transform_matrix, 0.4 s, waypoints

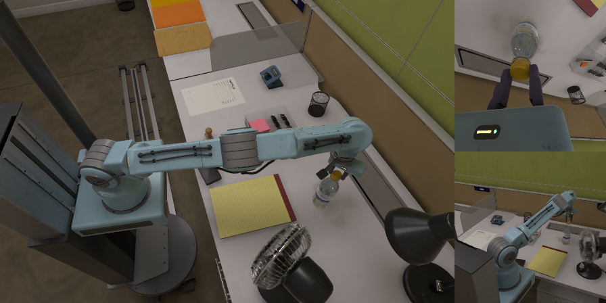R 755 -57 219, 1 0 -100, -72 70 -1, 30. Base. Camera 362 -474 1000, 6 58 -81, 99 -14 -3
matrix: -0.697 -0.717 0.014 0.755 -0.717 0.697 0.000 -0.057 -0.010 -0.010 -1.000 0.219; gripper: 0.030
base: 0.000 0.000 0.000

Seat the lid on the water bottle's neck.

matrix: -0.999 0.054 0.001 0.767 0.054 0.998 0.012 -0.053 -0.001 0.012 -1.000 0.213; gripper: 0.000
